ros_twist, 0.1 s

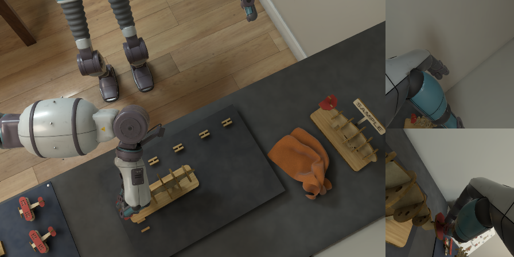R 827 -42 956, 23 -56 -79, 97 12 20, 0, tips 21 48 153, 26 67 155, 9 55 79. L 567 404 1357, 90 37 -23, 38 -93 0, 119, tips 21 14 152, 30 -130 154, 6 -130 154. Camera 965 111 1984, -28 8 -96, 29 96 0

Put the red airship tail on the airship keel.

right_twist: {linear: {x: -0.001, y: -0.003, z: -0.011}, angular: {x: -0.01, y: -0.07, z: -0.11}}
right_gripper: {position: 0.000}
right_thumb: {thumb_x: 0.000, thumb_y: 0.000, thumb_z: 0.000}
right_index: {index_x: 0.000, index_y: 0.000, index_z: 0.000}
right_middle: {middle_x: 0.000, middle_y: 0.000, middle_z: 0.000}
left_twist: {linear: {x: 0.000, y: -0.001, z: 0.000}, angular: {x: 0.00, y: 0.00, z: 0.00}}
left_gripper: {position: 0.119}
left_thumb: {thumb_x: 0.000, thumb_y: 0.000, thumb_z: 0.000}
left_index: {index_x: 0.000, index_y: 0.000, index_z: 0.000}
left_middle: {middle_x: 0.000, middle_y: 0.000, middle_z: 0.000}
